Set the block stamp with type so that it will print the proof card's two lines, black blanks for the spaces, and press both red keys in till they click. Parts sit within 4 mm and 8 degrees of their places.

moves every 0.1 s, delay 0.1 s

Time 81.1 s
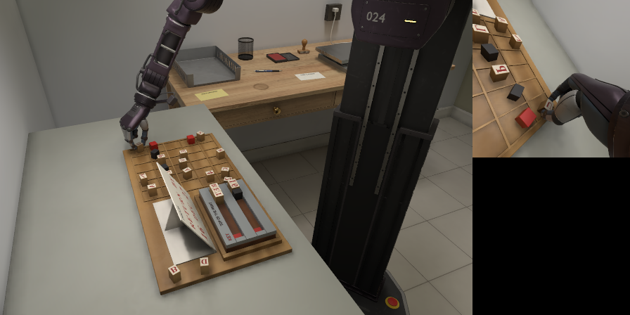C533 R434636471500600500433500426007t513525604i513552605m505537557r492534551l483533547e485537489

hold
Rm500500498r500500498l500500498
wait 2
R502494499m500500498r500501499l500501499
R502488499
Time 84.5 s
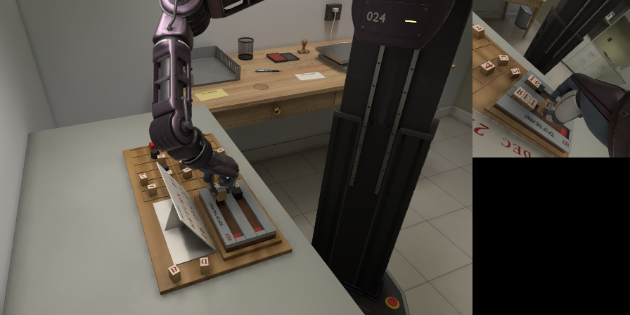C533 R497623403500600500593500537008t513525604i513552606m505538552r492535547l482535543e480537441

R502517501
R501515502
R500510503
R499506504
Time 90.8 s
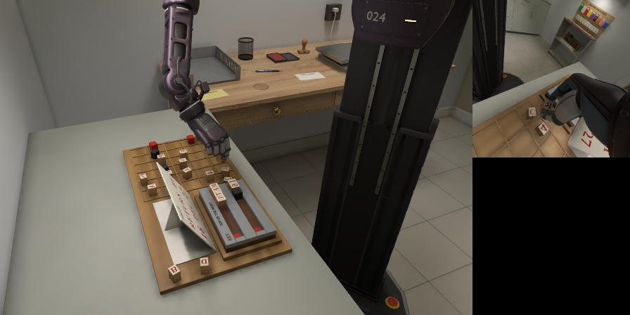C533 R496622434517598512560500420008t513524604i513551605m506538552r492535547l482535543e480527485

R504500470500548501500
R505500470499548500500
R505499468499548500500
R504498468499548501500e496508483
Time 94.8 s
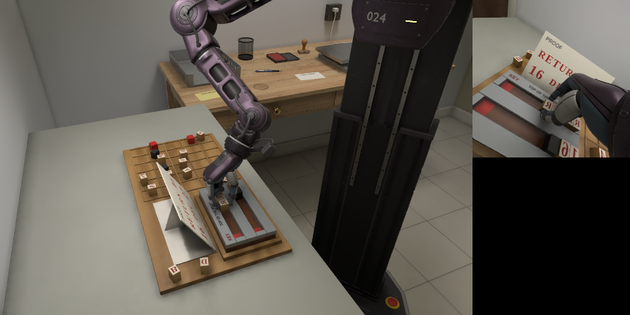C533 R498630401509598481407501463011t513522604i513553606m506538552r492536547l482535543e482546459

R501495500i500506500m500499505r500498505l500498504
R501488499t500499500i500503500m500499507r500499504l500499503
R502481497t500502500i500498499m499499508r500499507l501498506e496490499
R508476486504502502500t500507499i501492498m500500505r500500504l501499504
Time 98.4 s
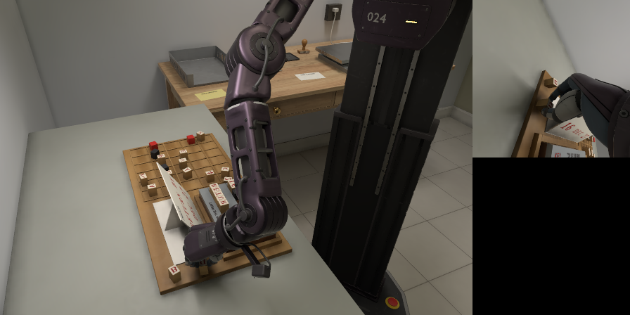C533 R489636364495593537401500488004t513528604i513551605m505537556r492534550l482533545e513549401

Rm500500498r500500498
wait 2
R501494500m500501499r499501499l500501499
R501487500
R501474500
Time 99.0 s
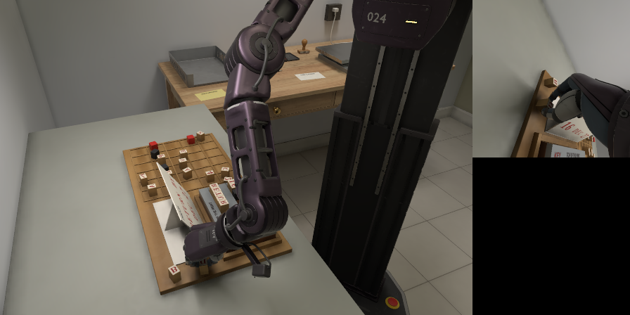C533 R489635364495593537401499488004t513528604i513551605m506537553r492534548l482534544e511547401

R502464502500499500500e477467500
R508466505500492500500m500500499r500501499l500501499e476464502
R516477510500483500500e479470505
R523489518501472500500e480477509
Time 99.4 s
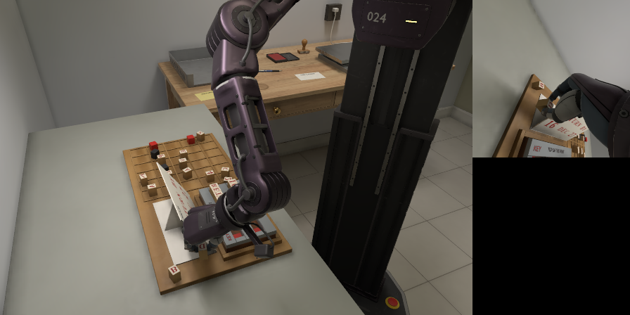C533 R491623365493593536402499481004t513528604i513551605m506538553r491535547l482535543e502535402

R525495524501463500500e480480512
R525500530501458500500e482484512
R525500532500457499500e484486512
R523500533500458499500e480495521
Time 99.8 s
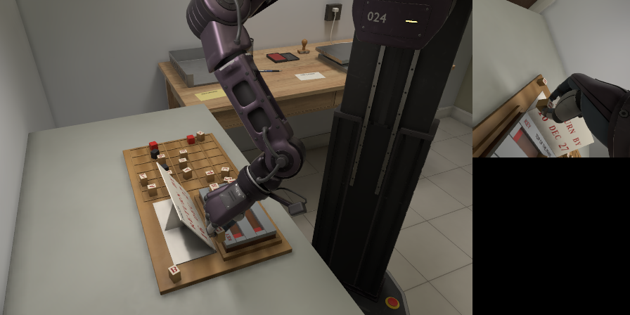C533 R499622374475593528423499436004t513528604i513551605m506538552r491535547l482535542e495528407

R520500534501458499500e473506536
R518501535501458500500e468515551
R515500535500458500500e468514560
R513500536499457500500e470511569
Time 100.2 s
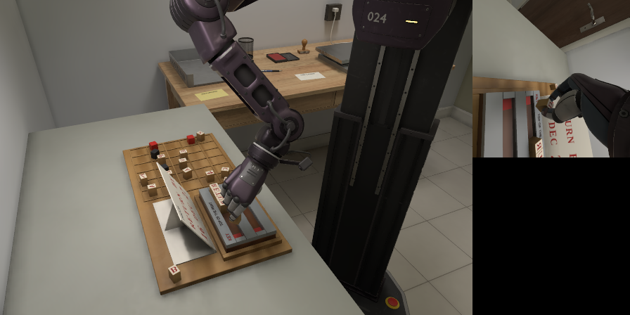C533 R506622387465593512469500405004t513528604i513551605m506538552r491535547l482535542e484531424

R510500536499458500500e475505572
R506501533500462500500e482501568
R503502529500468500500e487496560
R500503520500478500500e494498542
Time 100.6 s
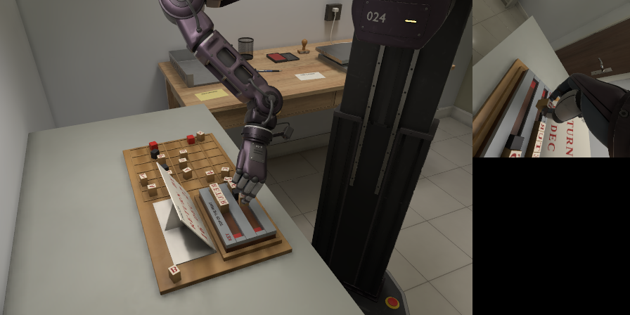C533 R510622400464593491522500402004t513528604i513551605m506538552r491535547l482535542e477532449

R499503512500487500500e497498526
R499502505e499499512
Re500500505
hold
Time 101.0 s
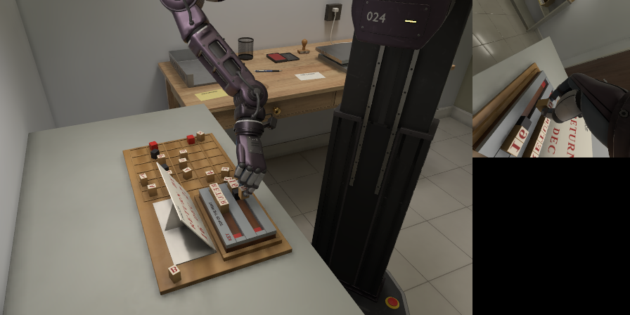C533 R509622404466593485538499407004t513528604i513551605m506538552r491535547l482535542e476532456

Rt503517494r500501500
hold
hold
R501500499
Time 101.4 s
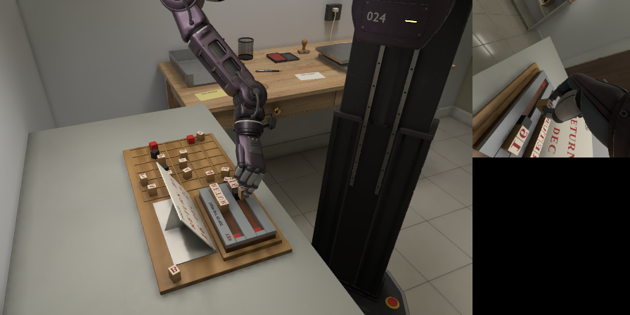C533 R509623404466593485538499407004t513528604i513551605m506538552r492536547l482535542e476532456

R501500498
hold
hold
hold
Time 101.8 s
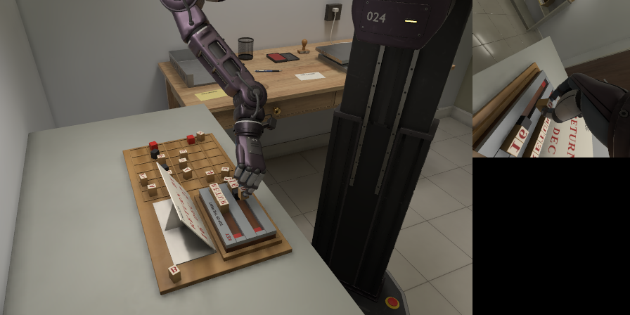C533 R509623404466593486538499407004t513528604i513551605m506538552r492536547l482535542e476532456

R501507499e501506503
R501514498e504514503
R501518499500501501500e504516504
R501515500e504514503
R501511500e503510504
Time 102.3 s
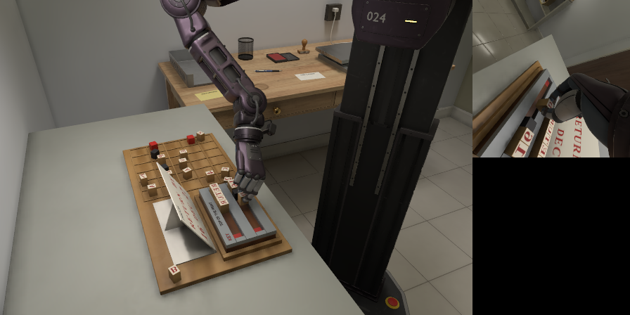C533 R509628403465593486537500407004t513528604i513551605m506538552r492536547l482535542e478537457

R501506500e503508505
R501503500
R501501500
hold
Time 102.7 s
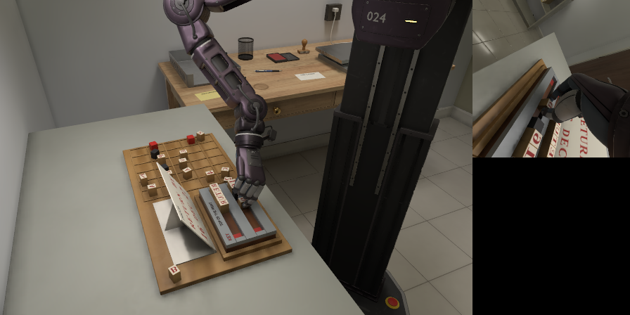C533 R509630404465593486537500407004t513528604i513551605m506538552r492536547l482535542e479539458

hold
R501500499501500500500t501509497i501492497
R501501500t500501500i500499500e500501503
Rt500498500i500502500e501502504
R500500500t500496500i500504500
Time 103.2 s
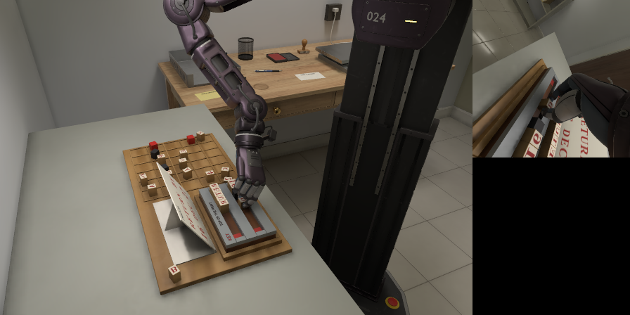C533 R509630404465593486537500407006t513527605i513552605m506538552r492536547l482535542e479540458

R500498499t500496500i500504500
R500495499e500500507
R501488500t500498500m500499504r500500503l500500502e499497513
R500483502500498500500t500497500i500503500m500499505r500499504l501498503e497491517
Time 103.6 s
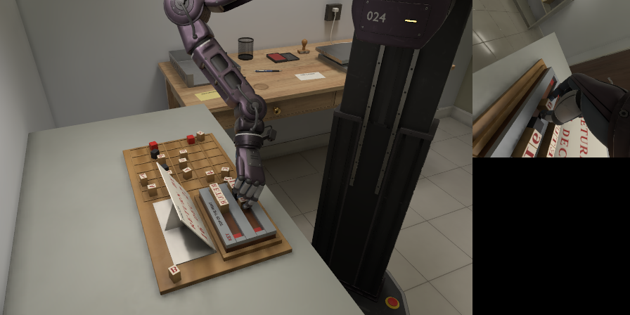C533 R509629403465593487537500407012t513523605i513556605m506538552r492536547l482535542e479539461

R493484510501491497500t500497500m500500505r500498506l501498505e497484528
R484489520503483494500m500500505r500499503l500499502e497477536
R472495535506472491500m500500505l500500502
R465497545508463489500r500500502
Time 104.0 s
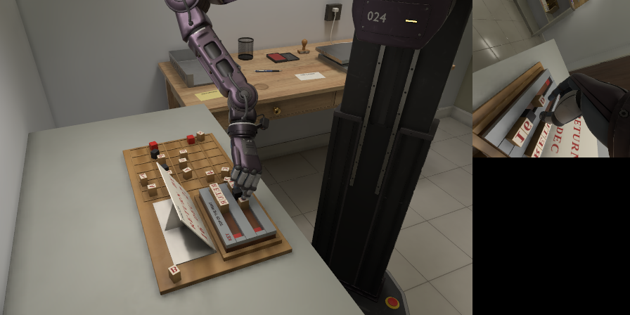C533 R505624409472595484550500414015t513520605i513559605m506537559r492535552l482533547e478531473

R460498551511457488500l501499502e499476519
R459499552514456489500l500500501e500490508
R459500553517456493500r500500501l500500502e500503499
R460500552518457495500
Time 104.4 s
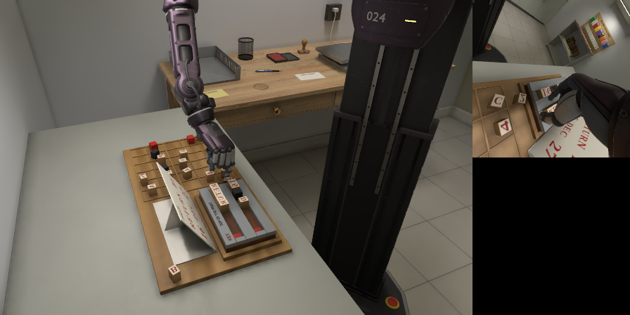C533 R491624428495599488589499454016t513520605i513559605m506537562r492534554l482533549e478525478

R461500551518456497500r500499501
R462501549518457499500e497510476
R467505544516461501500e499511479
R473509537514467503500
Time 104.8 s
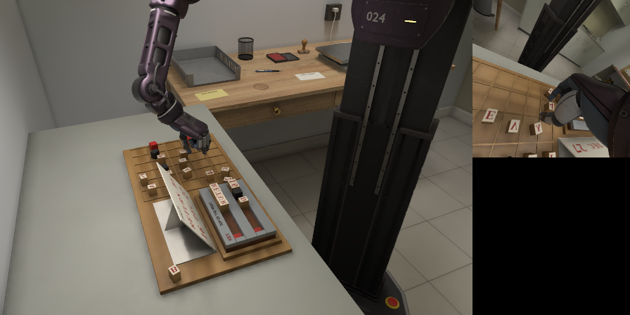C533 R476624449499600509600500510016t513520605i513559605m506537562r492534555l482533550e477528471

R482508525510477503500
R490505513506487502500
R496503504
R500501501501498501500
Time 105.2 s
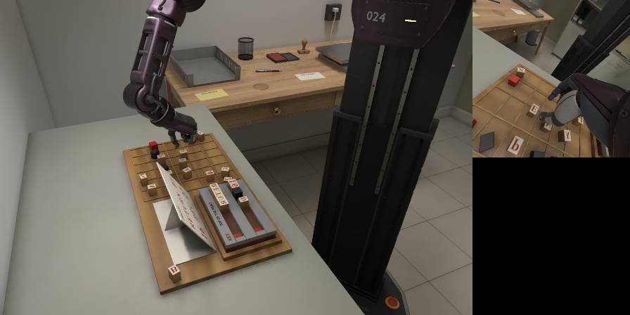C533 R469626458493598519593499536016t513520605i513559605m506537562r492534555l482533550e477531467

R501500500
hold
hold
R500507503
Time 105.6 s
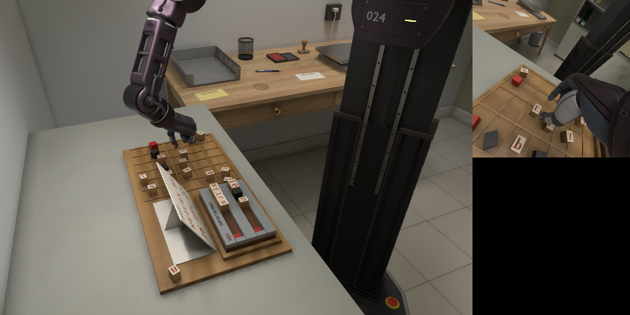C533 R469627458493598520593500537016t513520605i513559605m506537562r492534555l482533550e477531467

R499515506499500501500
R499520507
R499518506
R500514503
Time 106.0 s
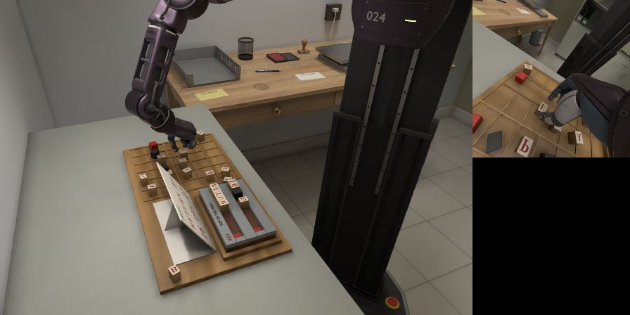C533 R468633461492598519593500537016t513520605i513559605m506537562r492534555l482533550e478536465

R501510501t500505500i500495500
R501506499
Rt500505500i500495500
Rt500504500i500495500
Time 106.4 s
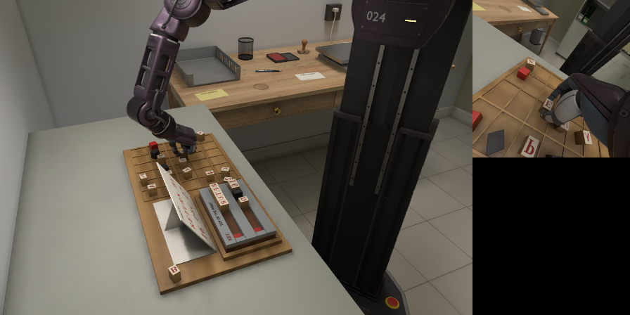C533 R468636461492598519593501537010t513524605i513555605m506537562r492534555l482533550e479538463

R501500500t500503499i500497499
Rt500510497i501491497m500500499r500500498l500500499
Rt501516494i502485494m500500497l501500498
R501499500t502517494i503484494r500500497
R501496500t502517494i503483494m500500497l501501498
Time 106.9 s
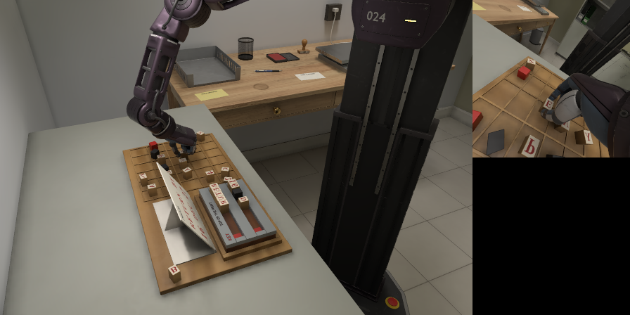C533 R468636461492598519593501537007t513526604i513553605m506537560r492534554l482533549e479538463

R501492500m500500497r500500498l501500498
R501485500r500500498l500500498
R502477500m500500497r500500498l500500498
R505471494
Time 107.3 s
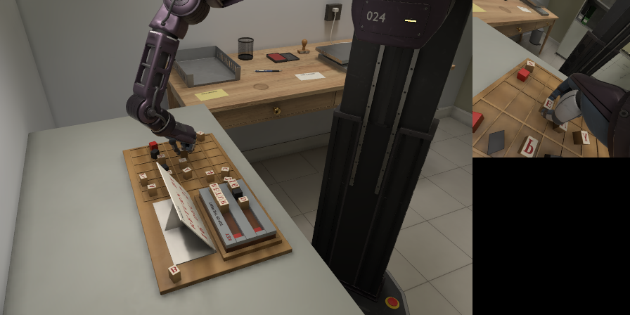C533 R468633461492598519593501537007t513526604i513553605m506537557r492533551l483533546e478534466

R513471483m500500498r500500498l500500498
R524478467m500500498r500500498
R534486452
R540494443
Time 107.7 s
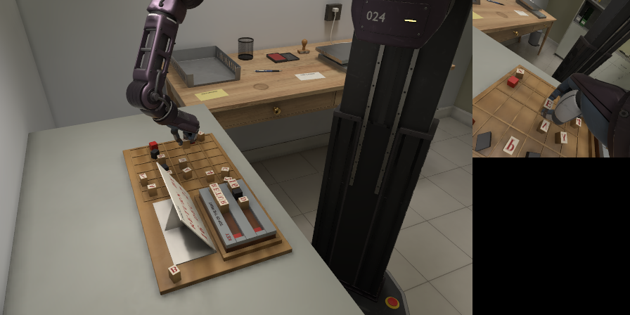C533 R474623453491598519593501537007t513526604i513553605m506537554r492533549l482533544e476528467

R543498439e500505461
R543500440m500501499r500501499l500501499e502506455
R543500440
R543499440
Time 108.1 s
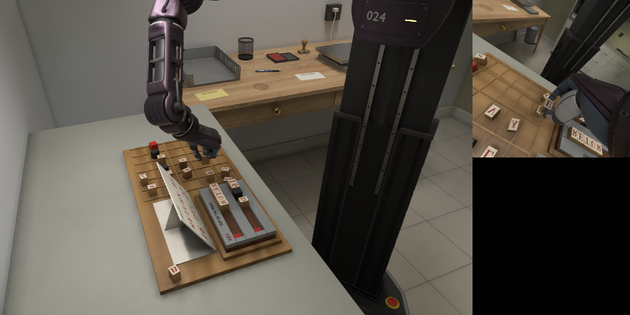C533 R490622429491598519593501537007t513526604i513553605m506538553r492534548l482534543e477530450

R544499440
R540500444r499501499l500501500
R536501451
R527502463
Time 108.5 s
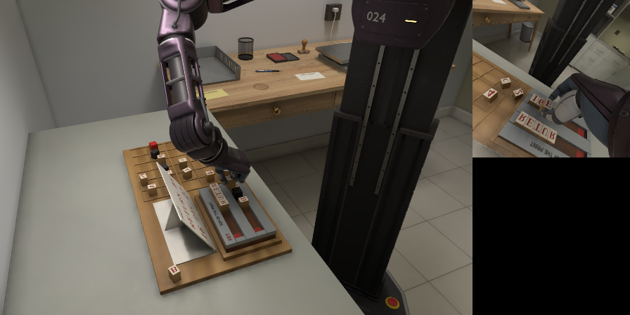C533 R506622406492598519593501537007t513526604i513553605m506538553r492535547l482535543e482535431

R517502478
R509502490
hold
R501500500
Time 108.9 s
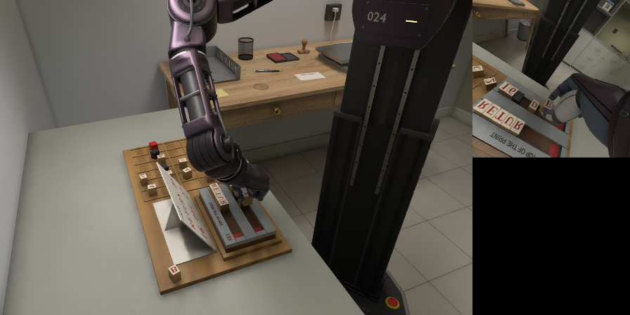C533 R511623398492598519593500537007t513526604i513553605m506538553r491535547l482535543e485537426

hold
hold
R501506501500499499500
R501513502500498499500
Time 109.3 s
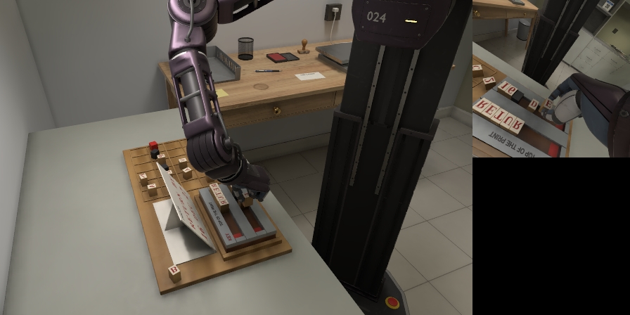C533 R511624398492598519593500537007t513526604i513553605m506538553r491535547l482535543e485537426

R501517502
R501515502
R499510504
R498505507
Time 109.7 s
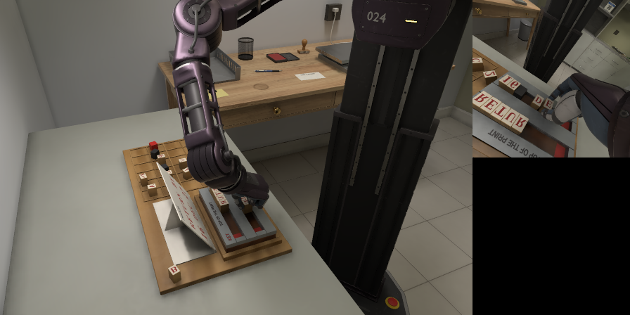C533 R511630399493598519592499539007t513526604i513553605m506538553r491535547l482535543e488541425

R498501509
R498500509
R497499509
R498499509
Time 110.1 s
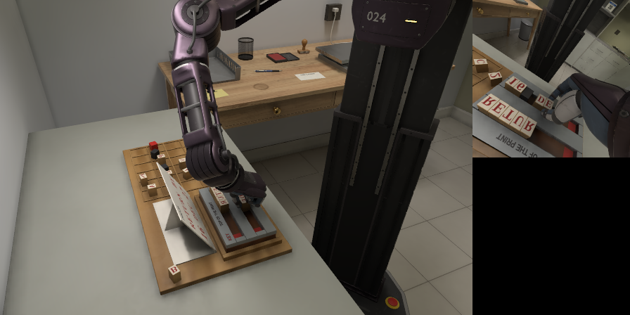C533 R510630402493598519592500539007t513526604i513553605m506538553r491535547l482535543e486541428

R499500507
R499501504
hold
hold
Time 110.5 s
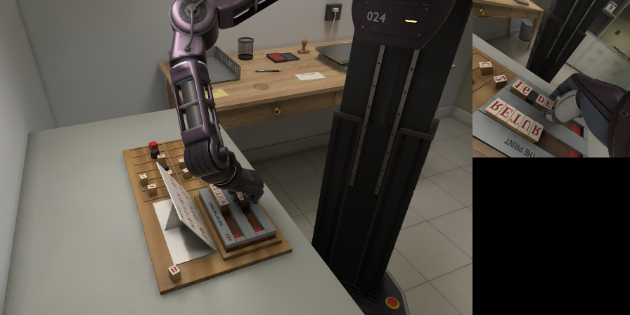C533 R509630404493598519592500539007t513526604i513553605m506538552r491535547l482535543e485541429

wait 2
R501500500t501512496i502487496r500501500
Rt500504499i500496499
Rt500499500i500501500r500499500
Rt500497500i500503500r500499500
R502498500t500496500i500504500
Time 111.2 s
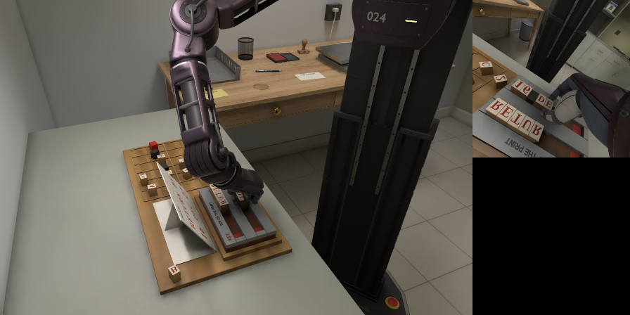C533 R509630404493598519592500539010t513524604i513555605m506538553r491535547l482535543e485541429

R502495500
R501488500m500499503r500500502l500500501
R500482502500501501500t500498500i500501500m500499506r500499503l501498503
R496484513499505500500m500498506r500499506l501498504
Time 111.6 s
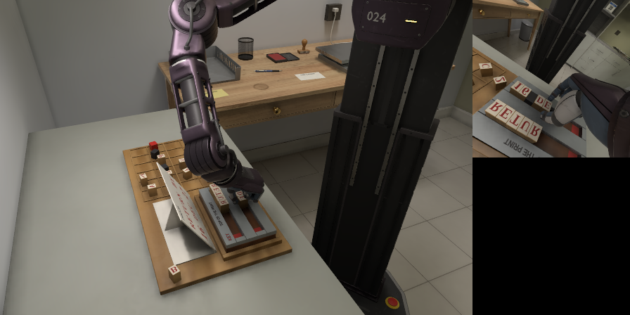C533 R509628404492598519592500539014t513521604i513558605m506537554r491534548l481535544e484538431

R490489527498510500500i500501500m499500505l500499502e483484533
R482495546497517499500m499500504l500500501
R477497559496522499500m500500502r500500502l500500501
R475499567495525499500m500500502
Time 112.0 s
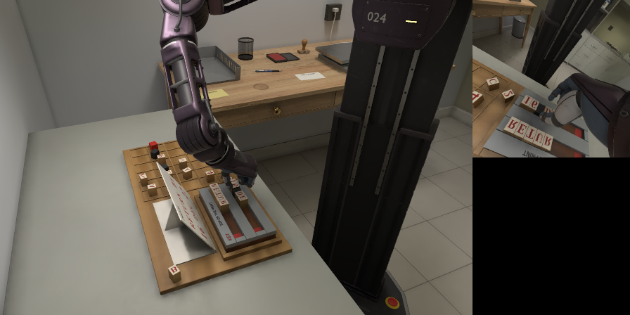C533 R504624416495598517597501523016t513520604i513559605m505536561r491534553l482533547e477532450

R475499568495525499500r500500502l500500501
R475499568495526500500l500500501
R475499566496525500500l500500501
R474499566496525501500l501500501
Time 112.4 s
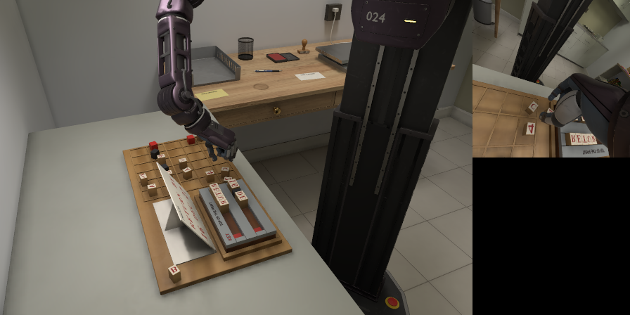C533 R494624443501599510599500489016t513520604i513559605m505536562r491533555l482533548e478527479

R474500567496525501500l501500501
R474500567496525502500
R475500566496525502500l500500501
R478504559496522503500
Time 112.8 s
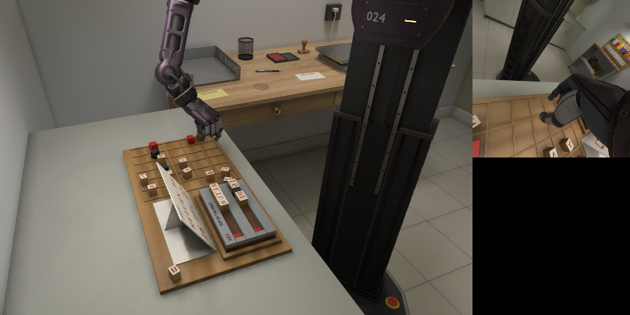C533 R484624469502600504590500456016t513520604i513559605m505536562r491533556l482533549e484521496

R481508548497518503500
R487508531498512502500
R493504515499507501500
R498501505
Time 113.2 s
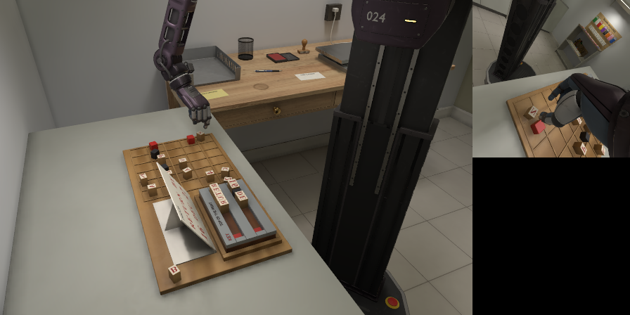C533 R478626486500600500578500437016t513520604i513559605m505536562r491533556l482533550e485522496

hold
hold
hold
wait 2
R502499498
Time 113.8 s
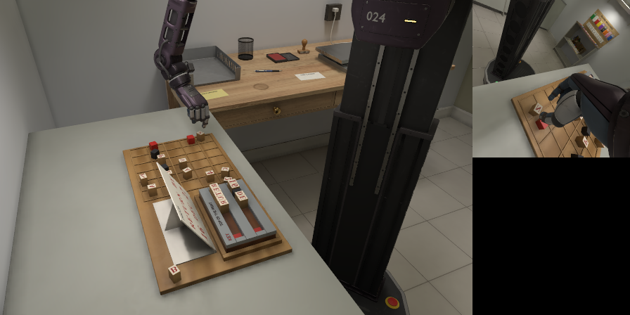C533 R477626487500600500577500436016t513520604i513559605m505536562r491533556l482533550e485523496

hold
hold
hold
R501507499
R501515499
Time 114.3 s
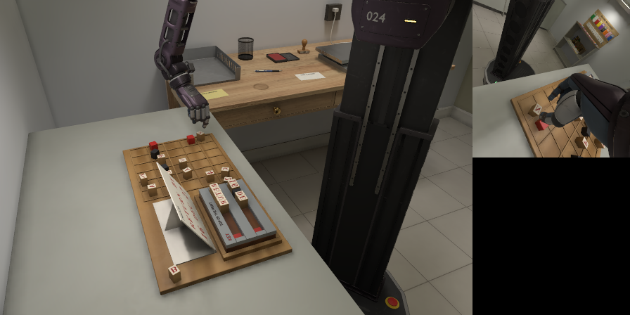C533 R477626487500600500577500436016t513520604i513559605m505536562r491533556l482533550e485523496

R501520500
R501519500501501500500
R502515500
R502510500t500504500i500495500
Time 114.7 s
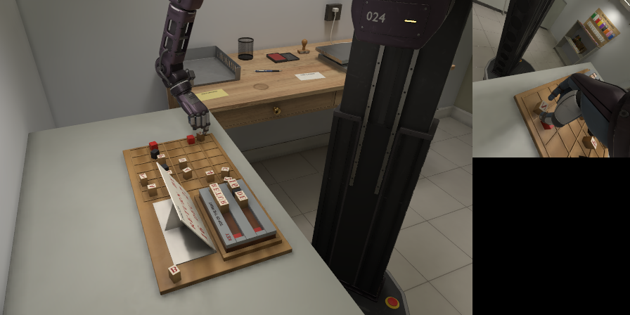C533 R478634487500600500576500435016t513520604i513559605m505536562r491533556l482533550e484531491

R501505500
Ri500495500
R500501499t500503500i500495500
Rt500503500
